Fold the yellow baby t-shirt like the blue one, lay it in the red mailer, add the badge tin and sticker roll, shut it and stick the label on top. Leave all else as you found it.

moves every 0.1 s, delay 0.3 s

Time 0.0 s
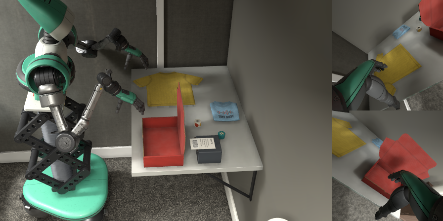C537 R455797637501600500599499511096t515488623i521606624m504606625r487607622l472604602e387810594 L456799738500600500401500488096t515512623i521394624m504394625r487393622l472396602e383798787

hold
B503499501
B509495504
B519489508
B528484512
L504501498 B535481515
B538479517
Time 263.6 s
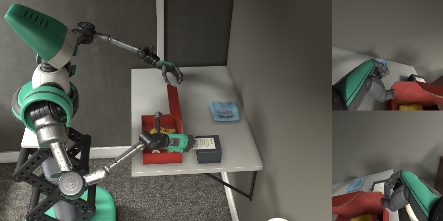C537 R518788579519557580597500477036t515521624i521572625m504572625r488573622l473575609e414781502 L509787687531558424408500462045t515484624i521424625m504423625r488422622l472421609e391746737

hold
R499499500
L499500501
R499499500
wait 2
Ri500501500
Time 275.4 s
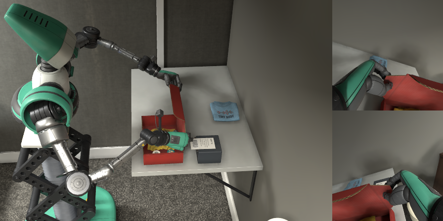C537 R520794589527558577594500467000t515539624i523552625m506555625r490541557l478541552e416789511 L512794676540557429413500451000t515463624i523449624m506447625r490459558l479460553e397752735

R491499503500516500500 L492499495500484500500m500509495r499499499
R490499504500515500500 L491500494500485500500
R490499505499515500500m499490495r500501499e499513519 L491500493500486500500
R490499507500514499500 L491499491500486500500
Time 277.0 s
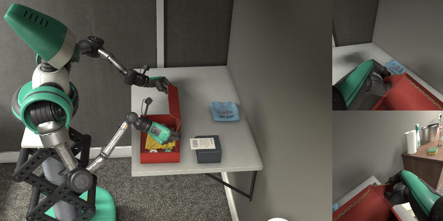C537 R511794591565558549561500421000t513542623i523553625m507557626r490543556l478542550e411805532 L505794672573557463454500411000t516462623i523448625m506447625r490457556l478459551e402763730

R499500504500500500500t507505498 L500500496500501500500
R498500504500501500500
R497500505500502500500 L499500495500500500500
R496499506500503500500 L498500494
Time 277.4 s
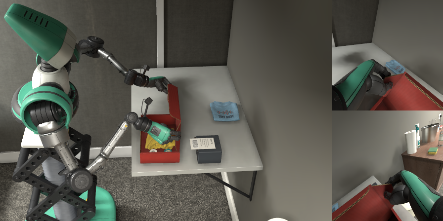C537 R511794591565558549561500421000t513541623i523553625m507557626r490543556l478542550e411805532 L505794672573557463454500411000t516462624i523449625m506448625r490457556l478459551e402763730

R496499507500504500500 L498500493500500501500
R496499508500504500500 L498501493500500501500
R496499509501504500500 L498500492499500500500
R497500510501504500500 L498500491499500500500t501492497i498507497m500505497
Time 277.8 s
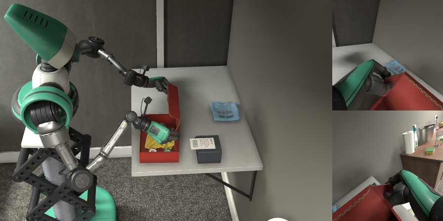C537 R510794592567558546557500418000t514541623i523553625m507556626r490543556l478542550e411806535 L505794672574557464456501410000t516462624i524448625m506449625r490457556l478459551e402764729

R497500511500504500500 L498500489500499501500
R497500512500503500500 L499500487500499501500
R497500514500503500500e506500512 L499500485500499501500e512503492
R498500516500502500500t503505499m498490495 L499500484500499500500t499492498i498507497m499505498e513503491
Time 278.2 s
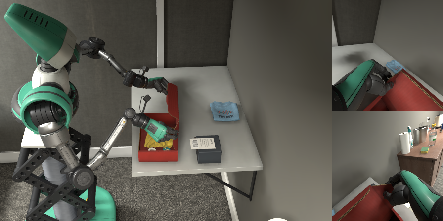C537 R509794593571557541550500414000t515541623i523553625m507556626r490543556l478542550e412807540 L504794670575557465458500409000t518463624i524447625m506450625r490457556l478459551e404765728

R498499515500502500500 L499500485500499500500
R498500513 L499501486499500500500
Lt498494498m499508496
hold
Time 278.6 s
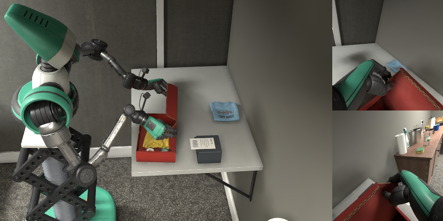C537 R508794596573557537546500411000t516541623i523554625m507557626r490543556l478542550e413807543 L504794668576557469462501408001t518463624i523445626m507448625r490457556l478459551e407766726

Rt502503499m500488494
hold
hold
R502500508500497500500
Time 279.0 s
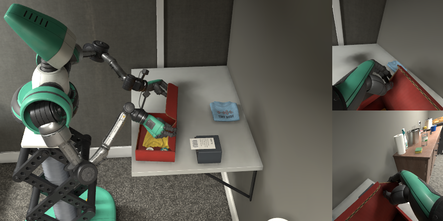C537 R508794598574557536544500410000t516543623i523555625m506559627r490543555l478542550e414807545 L503794666577557471465501406005t518462624i523441627m505445627r490457556l478459551e409767725

R504501507500496500500t501502500 L500502493t497494498
R507501506500494500500 L501502494499505502500
R508501505500493500500 L501502495
R510501505500492500500 L501502496499505501500
R510501504500492501500t501503499m500487494 L502502497499505501500
R511501504500492501500 L502502497499505501500
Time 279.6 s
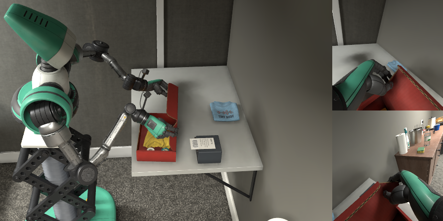C537 R510794598572557539548500412000t516542623i523555625m506559627r490543555l478542550e414807543 L504794667576557470463500407005t517463624i523441627m505445627r490457556l478459551e408766725

R511501504500492500500m499486493 L502502498
R511501503500493500500 L501502498499504501500
R510501503500493500500 L502502499499504501500
R509502503500494500500m499488494 L501502498500504501500
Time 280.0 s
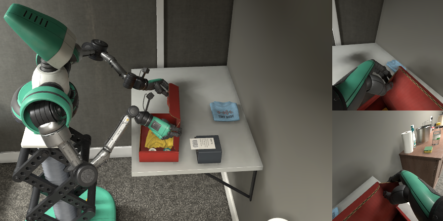C537 R513794598569557545555500416000t515542623i523555625m507558626r490543555l478542550e415806541 L504794667575557468461500408004t517463624i523442626m505446627r490457556l478459551e407766726

R507502503500495500500 L501502498t497494498i498513496
R504502503 L501502497500503501500
Li499511496
hold
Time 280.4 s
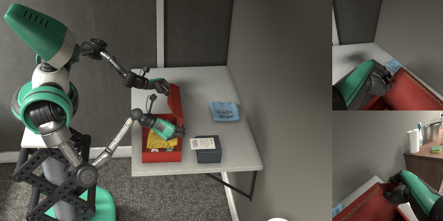C537 R517794597565557550561500421000t515541624i523554625m506557626r490543555l478542550e416805539 L504794668575557466459500409003t516463624i523443626m505447626r490457556l478459551e406765727

hold
Rt501503499i500497499m500492496
Rt500501500i500499500m500499500 L501502496
Rt500499500i500501500m500501500 L501502497
R501502503499498500500t500498500i499502500m500502500 L502502497
R501502502499497500500t500498500i499502500 L502502498
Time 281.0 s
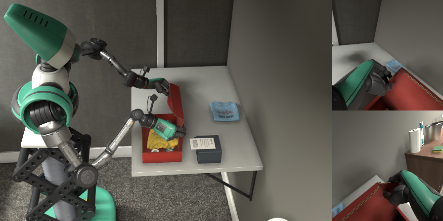C537 R517794597565557551562500421000t515541624i523554625m506557626r490543555l478542550e416804538 L505794669574558466458500409002t516463624i524444626m505448625r490457556l478459551e406765727

R501501500500496501500t501497500i500502499m500502499 L502501498500501501500t500493498i497511496m501504498
R501501497500495501500t501494500i500505499m500503499r500498502l500499502 L502501499
R502501494500494500500t501492501i501505500r500499503l501498505e499495485 L502501499
R502501492500493500500t501493501i501505501m500502499r500498507l500499504 L502501500500501500500
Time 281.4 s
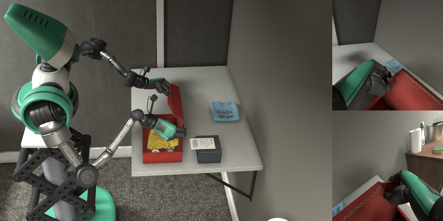C537 R517794598564557551563500422005t514539624i523557625m506560627r490543555l478542550e416804538 L505794669574558465458499409001t515463624i524446625m505449625r490457556l478459551e405765728

R502500492500493500500t501497501i500501501l501499506 L501501501
R502500492500493500500t501500500m500499500r500500503 L501500502500500500500
R502500492499493500500t500501500i500499500r500500503l501499503 L501500502t501491498i499506498m499502499
R502500491499493500500r500500503l500500502
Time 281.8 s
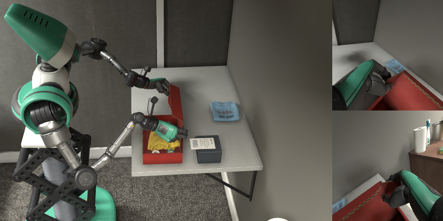C537 R518795596559557557570501428017t515531624i524563625m506563625r490540561l478540555e416802531 L506794669574558465458499409000t515464624i523449625m507450625r490457556l478459551e405765727

R502500492500492500500r500500503 L501500501
R502500492500493500500r500500502 Li498506497m500504498
R502500492500494500500
R501500494500495500500
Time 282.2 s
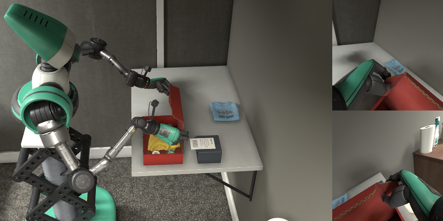C537 R518795592553558562576500435016t515531625i524562626m506562625r490540565l479539559e415800525 L506794670574558465458499409000t515463624i523449625m506449625r490457556l478459551e405764728

R501500496500496500500
hold
R500500499
Lt502492497
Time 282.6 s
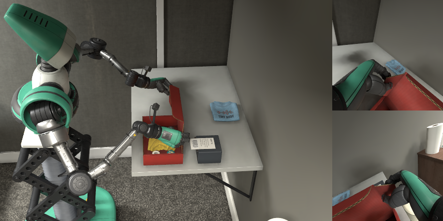C537 R519795590548558566581500441016t515531625i524562625m506562625r490540566l479539560e414798522 L506794670574558465458499409000t515463624i523449624m507449625r490457556l478459551e405764728

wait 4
R500501500
hold
hold
hold
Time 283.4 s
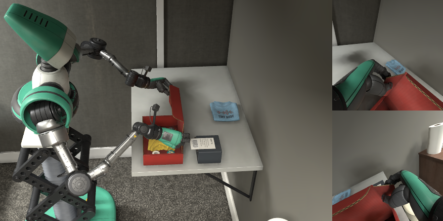C537 R519795590547558567582500443016t515531625i524562625m506562625r490540566l479539560e414798520 L506794670574558465458499409000t515463624i523450624m507449625r490457556l478459551e405764728

R500499499500499500500
R500499497
R500499495501498500500
R500499494501498500500
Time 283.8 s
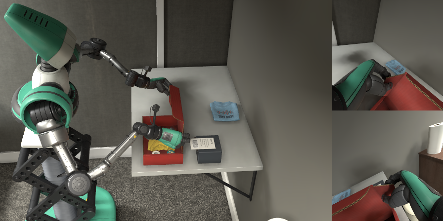C537 R519795590546558567582500443016t515531625i524562625m506562625r490540566l479539560e414798520 L506794670574558465458499409000t515463624i523450624m507449625r490457556l478459551e405764728

R500499493500498500500
R500498494500498500500
R500499495500498500500t500501500 Lt503492498
R500499496
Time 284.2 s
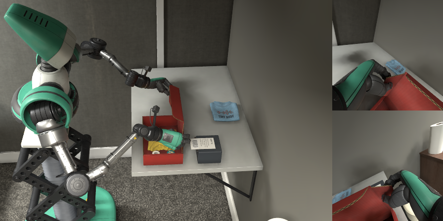C537 R519795588545557568583500445016t515531625i524562625m506562625r490540566l479539560e413797518 L506794670574558465458499409000t515463624i523450624m507449625r490457556l478459551e405764728

R500500498500499500500
R500499499
Rt499501499
hold
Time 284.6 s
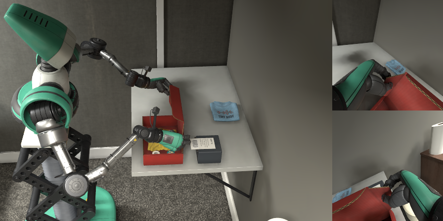C537 R519794586543558569585500447016t515531625i524562625m506562625r490540566l479539560e413795516 L506794670574558465458499409000t515463624i523450624m507449625r490457556l478459551e405764728

Rt500504500i500497500m500497500
R500500500t500504500i500495500m500495500
Rt500499500i500494500m500495500
Ri500494500m500495500
Ri500494500m500495500
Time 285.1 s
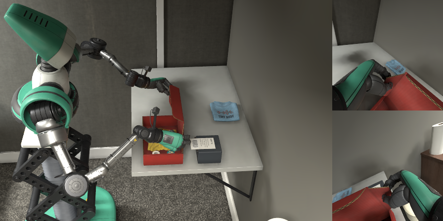C537 R518794586543557570585500447014t515532624i524561626m506561625r490540566l479539560e413795516 L506794670574558465458499409000t515463624i523450624m507449625r490457556l478459551e405764728

Ri500495500m500495500
Rt501504499i499498499m500498499
Rt501513497i498495497m500495497r500500498l500500498
Rt502522493i498491496m499492495r500500497l501500497
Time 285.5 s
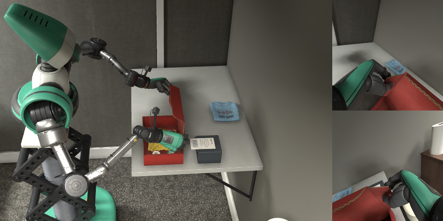C537 R519794586543558570585500447008t515532624i524554626m506555626r490540566l479539560e413795516 L506794670574558465458499409000t515463624i523450624m507449625r490457556l478459551e405764728

Rt503524491i498490496m499489494r500500497
Rm499488493r500500497l501501497
Rt503522491i497490496m498487493r500500497
Rr500500497l500500498
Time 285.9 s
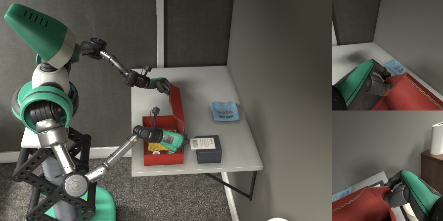C537 R518794586543557570585500447000t515536623i523549624m507553625r490540564l479539558e413795516 L506794670574558465458499409000t515463624i523450624m507449625r490457556l478459551e405764728

Rr500500497l500500498
Rt504523491l500500498
Rr500501497l500501498
R499501499500504500500 L501500500
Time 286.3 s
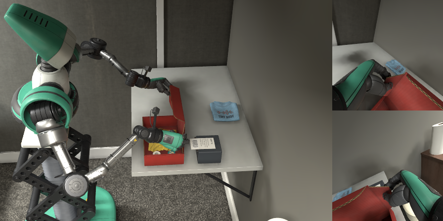C537 R518794586543557570585500447000t514537624i524548624m505552625r490540561l479540555e413795516 L506794670574558465458499409000t515463624i523450624m507449625r490457556l478459551e405764728

R497501500500510500500 L502500501501499499500
R496501501500514501500r499501499l500501499e499511515
R495501502500515501500
R495501502500515500500
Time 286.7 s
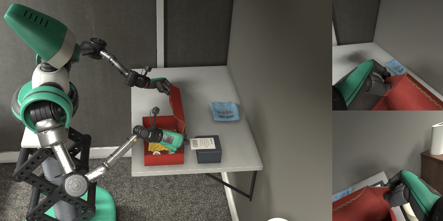C537 R518794586544557569584500446000t514537624i524548624m503551625r491541557l479541552e412796516 L506794670574558465458499409000t516463624i523450624m507449625r490457556l478459551e405764728

R494500502500515500500i496491495r500502499l500500499 L499499500i499504498
R494500503500515500500
R494500503500515500500
R493500504500514500500 L500500499
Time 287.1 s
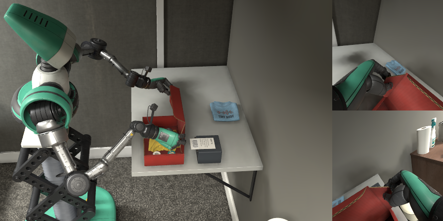C537 R517794586557557559572500431000t514537624i524547624m503552625r490542557l478542551e412800523 L507794670574557466458500409000t516463624i522450624m507448625r490457556l478459551e406765727

R493500505500513500500 L499500498
R493500505500511500500
R494500506500510501500e505503516 L498499498500499500500
R495500506500508501500
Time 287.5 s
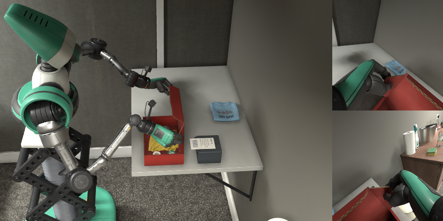C537 R515794587567557547557500418000t512537624i520548624m503552625r490543556l478542551e412804532 L507794670574558466458500409000t515463624i522450624m507448625r490457556l478459551e406765727

R496499505500506500500 L499499498
hold
R499500501500502500500i500489495m502485492
hold
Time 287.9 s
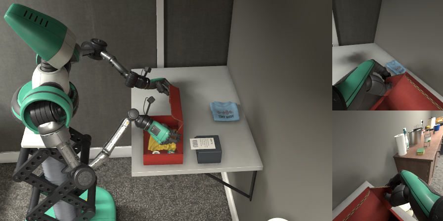C537 R513794588573558537545500411000t512538623i520549624m503553625r490543556l478542551e413806538 L506794670575558467459500409000t516463624i522449624m507448625r490457556l478459551e406765727

hold
hold
R498499504t505519492i497490495m501487492 L498499498499499500500t502488496i499508497m499506497
R496498506t505518493i498491496m501487493 L497499498t502487495m499507496
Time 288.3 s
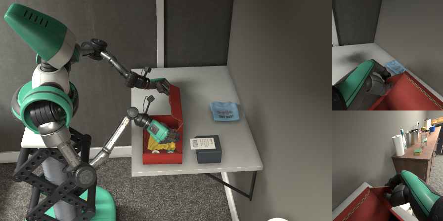C537 R512794589574558534542500409000t513538623i522549624m504553626r490543556l478542551e414806540 L506794670575558467459500409000t516463624i522449624m507449625r490457556l478459551e406765727

R495498508501501500500t505516494m499489494 L497499497500499500500t502486495i498510496m499508496
R495499508501502500500m496490495 L498499496500498500500m499507497
R496500508t504514495 L498500493500498500500
R496500508500501500500m498489494 L498500492500498500500
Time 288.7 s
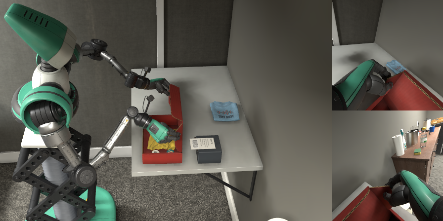C537 R511794589574558534542500409000t513538623i522549624m509552625r490543556l478542551e414806541 L506794669575557467460500408000t516463624i523449625m507449625r490457556l478459551e406765727

R497499508500501499500t505513496 L498500492500498500500
R497499509 L498499492
R498500509m499492496 L499499491500499500500
R498500509i496489495m499494497 L499499491500498500500
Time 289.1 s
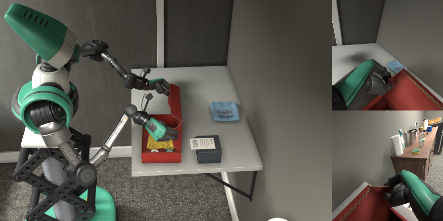C537 R510794592575558532539500408000t514538623i524550625m506552625r490543556l478542551e414807544 L505794668576557471464500407000t517463624i523448625m507450625r490457556l478459551e408767725

R498499509t503515494i496489495m499496497 L499500490500498500500e510501493
R499499509 L500500490499499500500
R499500509 L500499491499500500500
R499500508 L500499491t498486495m499506497
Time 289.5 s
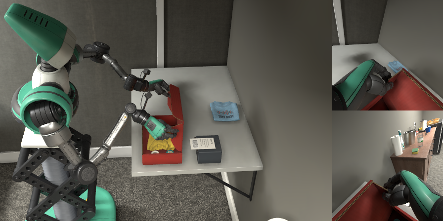C537 R509794594576557531538500408000t516536624i525551625m506549624r490543556l478542551e414807546 L504794666578557474468500405000t517463624i523448625m507450625r490457556l478459551e411768723

Rt500513495m500495498 L500499493500501500500
hold
hold
Rt498513496i495485494m500495498
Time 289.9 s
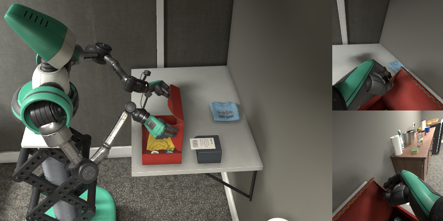C537 R509794596576557531537500407000t518538624i525554626m506551624r490543556l478542551e414807547 L504794665578558476470500405000t518463624i523446626m507448626r490457556l478459551e413768721

hold
R498499505 L499500494499502499500t497487496
R496500504500498499500 L497501494499502498500
R493502504501498498500 L493502494499502497500
R490503504501498497500e493502491 L490503494499502497500
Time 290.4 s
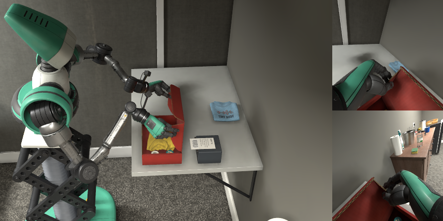C537 R509794596576557531537500407000t518537624i525554626m507551625r490543556l478542551e414807547 L505794665578558477471500404001t518463624i523446626m507448626r490457556l478459551e413768721

R488504504501498496500t498513495i495484493m499496498 L488505495500502496500
R487505504500498495500 L487506495500502495500
R487506504500498495500 L487508495500502495500t496488495
R487507503501498495500 L487509495499502496500
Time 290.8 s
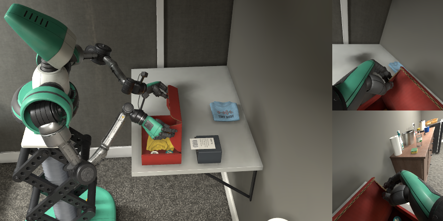C537 R506795596578555531537499407001t518537624i525555626m507551625r490543556l478542551e412808545 L502795664581554476471501404001t518463624i523446626m507448626r490457556l478459551e412769722

R487508503501498495500 L488510495499502496500e489510501
R488509503501498495500 L488511495500502496500e488512500
R488510503500498496500 L488511495500502496500e488512500
R489511503500498496500 L489512495500502496500e489511500
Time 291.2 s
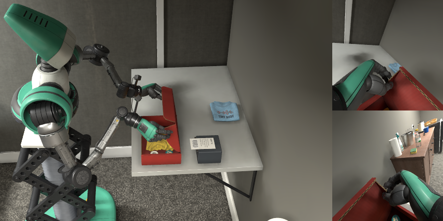C537 R501797595582548531537497407000t517538624i525555626m506551625r490543556l478542551e408809542 L497797664584548477471504404001t517463624i524446626m507448626r490457556l478459551e408771723

R489512504500498496500 L489513495500502496500e489512500
R490512504500498496500 L490514495500502496500e489511499
R491512504500498496500t498512495 L491514496500502496500e490511498
R492512504500498497500 L493513496500502497500e490510498
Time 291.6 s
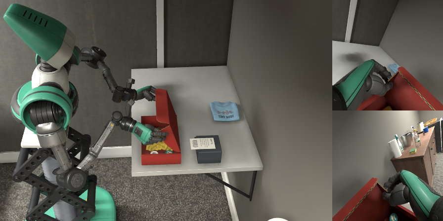C537 R497799595585541532537494407000t517538624i525554626m506551625r490543556l478542551e402809538 L492799664588542477471506404001t516463624i524445626m507448626r490457556l478459551e404775723

R494511504500498498500 L494512496500502498500e491510498
R496509504500498499500 L497510496500502499500e493508497
R499507504 L499508496e496506498
hold
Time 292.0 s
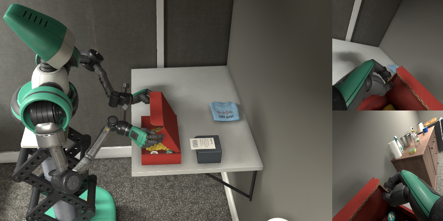C537 R492803595588536532537492407000t516537624i525555626m506551625r490543556l478542551e398810534 L488803663590536476472509405001t516463624i524445626m507448626r490457556l478459551e399780723

R501503504500499501500 L501504496500501501500
hold
hold
R500504504499498500500 L501505497500502501500
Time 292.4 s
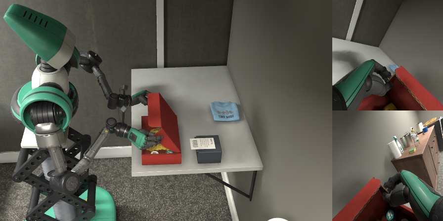C537 R492804595588534532537492407000t516537624i525554626m506551625r490543556l478542551e397810533 L487804663591534477472509404001t516463624i524445626m507448626r490457556l478459551e397782722

R498506503 L499507497500502500500e494504498
R496508503500498499500 L497509496500502499500e491507497
R495510503500498498500 L495511496500502498500t499487496e490509497
R494512504500498497500 L494513496500502498500e491509497
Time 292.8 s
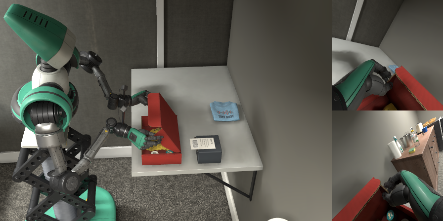C537 R491804595589533532536492407000t516537624i525554626m506551625r490543556l478542551e397810534 L487805663591534477472510404001t516463624i524445626m507448626r490457556l478459551e397782722

R494513504500498497500 L495514496500502498500e491509497
R495513503500499497500 L496513497500501497500e491509496
R494513503500499498500 L495514497500501497500e490510495
R494513503500498498500 L495513496500502497500e485513493
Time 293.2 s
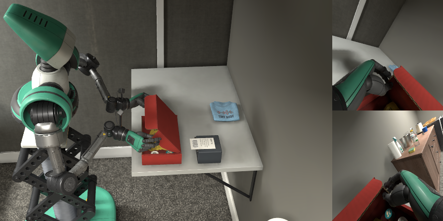C537 R489807594590529532536491407000t516537624i525554626m506551625r490543556l478542551e395809532 L485808663592530477472511405002t516463624i524445626m507448626r490457556l478459551e393785721

R495513503500498497500 L495513496500502497500e480516491
R495514503499498497500 L496513496500502497500e476519488
R495514503499499497500 L496513496500501497500e473520485
R496513503500499497500 L497512496500501497500e471520482
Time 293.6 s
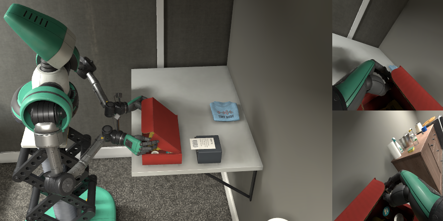C537 R486812594591524533536489407000t516537624i525554626m506551625r490543556l478542551e392809530 L482813663594524477473513405002t515463624i524445626m507448626r490457556l478459551e386791718

R497512503500498497500 L497512496500502497500t501487496m499506497e471518481
R498511503 L497510497e475514483
R499509503500499499500t499512496m500497499 L498508497501502499500e481510487
R500505503500499500500 L500504497501501500500e490506492
